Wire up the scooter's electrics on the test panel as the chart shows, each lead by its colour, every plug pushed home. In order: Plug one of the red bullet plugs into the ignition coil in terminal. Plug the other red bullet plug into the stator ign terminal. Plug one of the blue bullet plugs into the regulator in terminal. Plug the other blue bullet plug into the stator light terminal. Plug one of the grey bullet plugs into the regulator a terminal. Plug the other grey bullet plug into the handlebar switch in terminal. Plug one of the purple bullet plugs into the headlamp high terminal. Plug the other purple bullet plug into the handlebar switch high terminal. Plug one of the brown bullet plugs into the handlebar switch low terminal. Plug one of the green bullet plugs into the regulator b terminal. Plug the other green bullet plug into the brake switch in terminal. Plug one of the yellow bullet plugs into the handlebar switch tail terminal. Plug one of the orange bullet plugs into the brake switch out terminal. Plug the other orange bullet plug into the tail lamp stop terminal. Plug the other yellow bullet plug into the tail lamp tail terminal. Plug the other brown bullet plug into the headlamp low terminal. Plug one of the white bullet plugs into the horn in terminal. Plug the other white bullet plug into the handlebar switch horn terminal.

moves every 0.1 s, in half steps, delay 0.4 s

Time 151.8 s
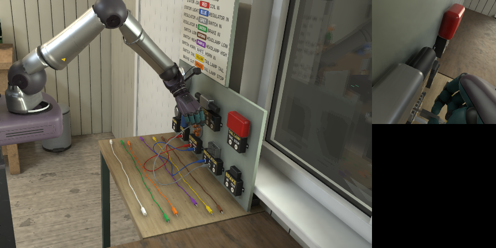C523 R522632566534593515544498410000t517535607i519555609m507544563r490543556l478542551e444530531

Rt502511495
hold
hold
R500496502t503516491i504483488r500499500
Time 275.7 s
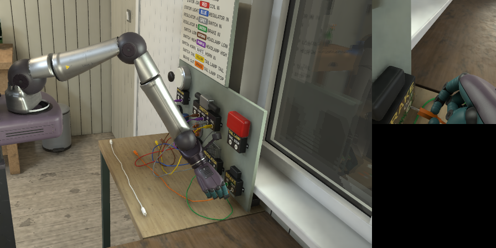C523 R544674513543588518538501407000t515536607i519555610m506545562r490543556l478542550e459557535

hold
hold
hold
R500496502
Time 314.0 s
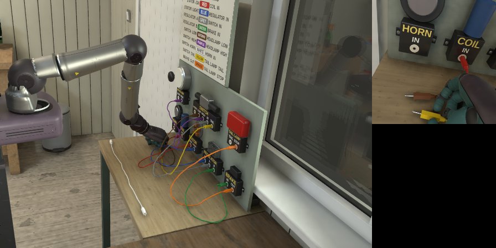C523 R480684623505592538599491508002t518534606i518560608m506544574r490541565l478539559e458562558

Rt500503498i501495497m500500497r500500498l501500498
Rr500500497
R498492498i501495498m500500497l501500497
R498484498t500504499m500500497r500500497
R498472498t500503499m500500497r500500497l500500498
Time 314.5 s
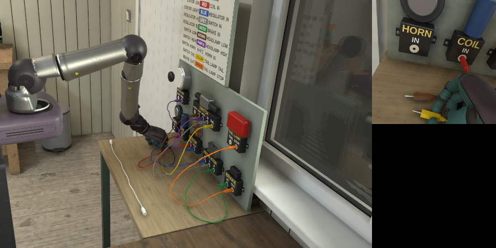C523 R480684623505592538599491508001t518535606i518557609m506544574r490541565l478539559e458562558

R498466498i500497499m500500497l500500498
R496458496t500503499r500501498l500501498
R491458495r500501499l500501499
R493466495
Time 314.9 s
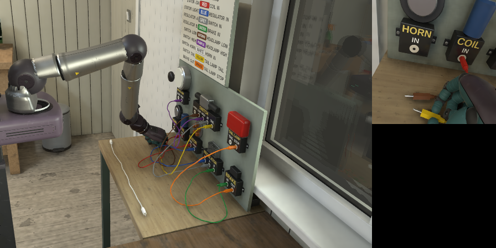C523 R480683623505592538599492508000t518535606i519556608m506544570r490541562l479539556e457562558

hold
hold
hold
hold
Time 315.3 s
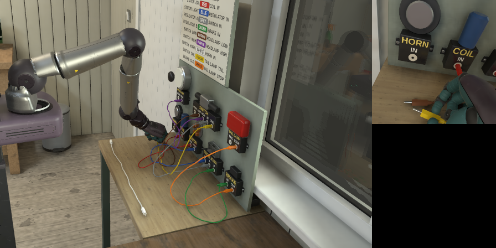C523 R480677623505592538599491508000t518534606i519555608m506544567r490541560l479540554e456556557

R475492489500506500500t500505498i501495497
R449484475500510500500m500501498r500501498l500501499e494488501
R420476462500516500500t500506498i501494497m500500497l500501498e490480503
R402472452500520498500m500500497r500501498e490480505
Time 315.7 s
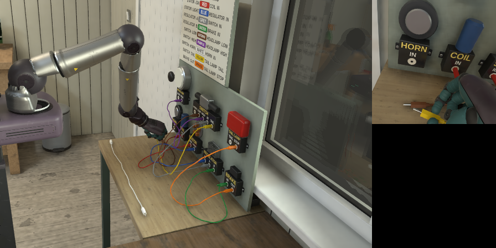C523 R479675623505592538599491508000t518535606i519555608m506544567r490541560l478540554e455554557

R389468443500522498500t500507497i501493496m500501498r500501498l500500498e487482513
R386466434498522498500t501508496i502492495m500501498e487482513
R391462423498524500500i502491495
R402460410498524500500t501510495i502490494
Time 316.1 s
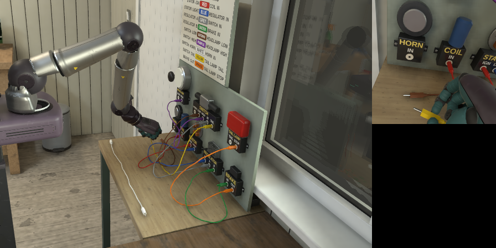C523 R471673619507592538600491502000t518535607i519555608m506544565r490542558l478541553e454552557

R423456396500524500500t501511494i502489493
R443454383500524498500
R471454374500524500500
R492456370500524500500e492458426
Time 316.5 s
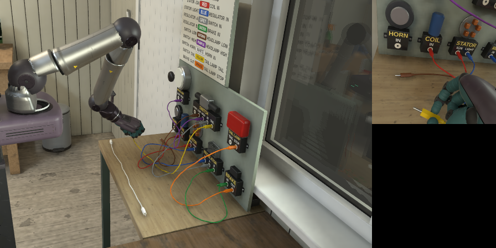C523 R451666606513593536599491487000t518535607i519555608m506545563r490543556l478541551e451548558

R514458368500526500500e488448407
R528460368500526500500t500509495i502490494l500501500e475442396
R539462371500526498500t500506497i501493496r500500499e463434393
R541462373498524498500t500505498i501494497e447428395
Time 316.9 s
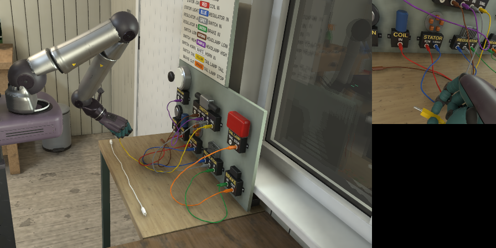C523 R445660589518592534596490476000t518535606i519555608m506545563r490543556l478541551e451544555

R541462373498524498500e435426400
R543462373498524500500
R543462373500524500500i501494496
R543462373500524500500
